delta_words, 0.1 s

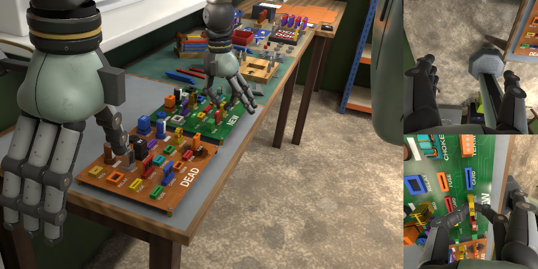R 91 440 916, 14 99 -7, 92 -16 -37, 0, tips 0 -8 143, 23 82 144, 0 9 145, -23 87 141. L -110 254 326, 0 100 0, 36 0 93, 126, tips 0 76 145, 23 -74 147, 0 -74 147, -23 -74 147. Base. Camera 471, 4 51 86, 100 -8 0

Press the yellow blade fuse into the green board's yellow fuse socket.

R left 2 down 14 away 1 tipaway 0t500529482i500500500m500455464r500502499 L left 1 away 1 tipaway 0 B500500500
